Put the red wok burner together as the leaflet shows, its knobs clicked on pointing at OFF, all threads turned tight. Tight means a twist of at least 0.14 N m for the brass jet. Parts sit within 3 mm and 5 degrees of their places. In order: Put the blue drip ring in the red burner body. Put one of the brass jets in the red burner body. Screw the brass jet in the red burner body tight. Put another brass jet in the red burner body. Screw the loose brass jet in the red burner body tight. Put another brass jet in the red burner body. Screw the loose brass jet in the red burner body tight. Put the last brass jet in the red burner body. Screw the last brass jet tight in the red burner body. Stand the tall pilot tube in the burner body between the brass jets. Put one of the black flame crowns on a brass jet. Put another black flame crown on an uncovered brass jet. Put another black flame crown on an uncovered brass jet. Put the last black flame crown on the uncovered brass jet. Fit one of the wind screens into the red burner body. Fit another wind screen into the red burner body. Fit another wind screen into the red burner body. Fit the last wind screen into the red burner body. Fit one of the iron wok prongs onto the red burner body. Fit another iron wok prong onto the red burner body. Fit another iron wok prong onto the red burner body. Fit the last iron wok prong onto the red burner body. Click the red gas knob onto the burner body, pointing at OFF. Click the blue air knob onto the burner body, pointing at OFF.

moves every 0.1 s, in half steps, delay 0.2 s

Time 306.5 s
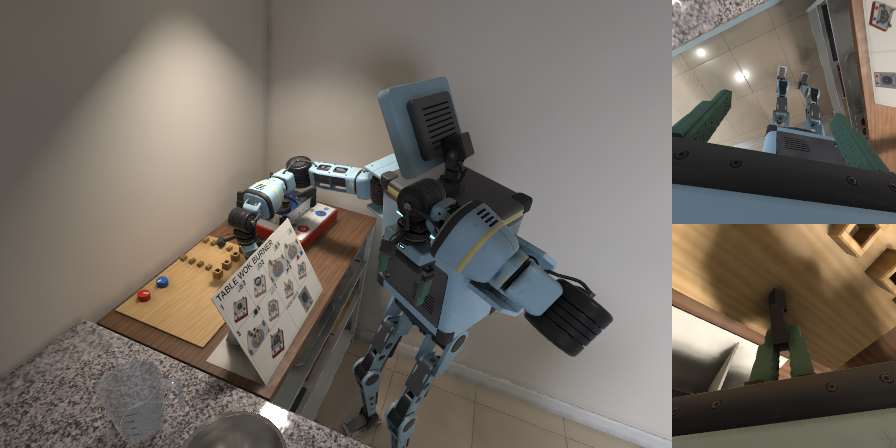C533 R449724515512599507455499590012e484653573 L550637406500600501445499584110e606605359

R500462500
R499446498
R500446497
R507446518502488496500
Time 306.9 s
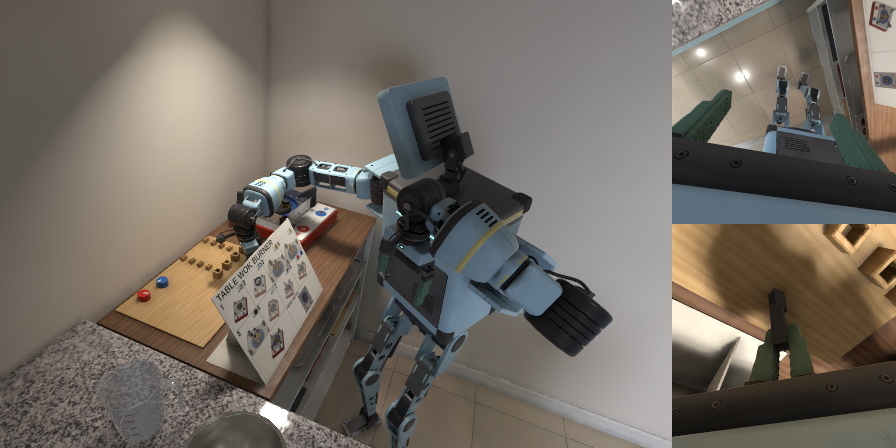C533 R449718515512599507455499590012e484651574 L550637406500600501445499584110e606605359

R518442551505466490500
R528444581508446488500
R535454602512434487500
R540460613515430487500
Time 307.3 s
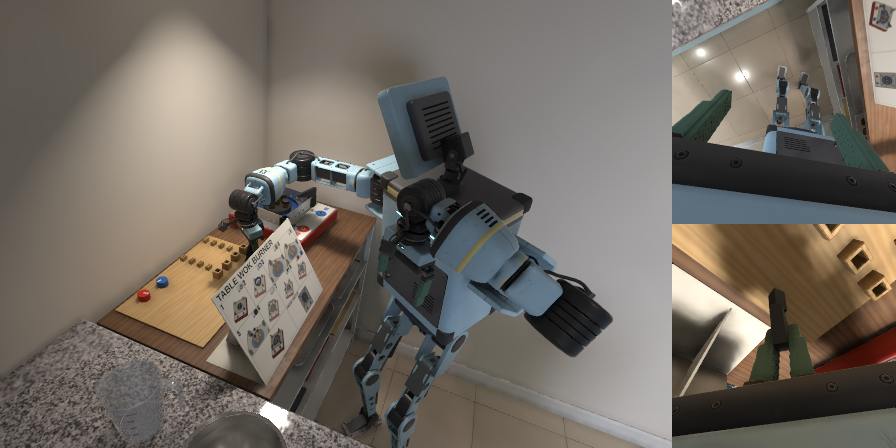C533 R453706525515598513436499577012e488647581 L550637406500600501445499584110e606605359

R538462618518430487500
R536462617521430490500
R534462616520430493500
R534460616520430496500
